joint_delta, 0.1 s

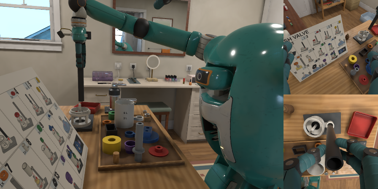R joints 106 55 -71 60 96 -104 118, 590 -274 252, -1 -3 -100, 1 -100 3, 14, tips 0 -15 145, 12 16 146, -12 16 146. L joints 56 95 5 126 -78 69 -66, 425 231 425, 70 -45 -56, -57 -82 -4, 126, tips 0 75 145, 12 -74 147, -12 -74 147. Torso joints 468. Base. Camera 495 589 333, -19 -95 -23, -98 18 5

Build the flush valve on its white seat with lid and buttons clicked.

R475505501528490522514486t500516492i500488496m500487495 L500500501500500500500500 B500500500
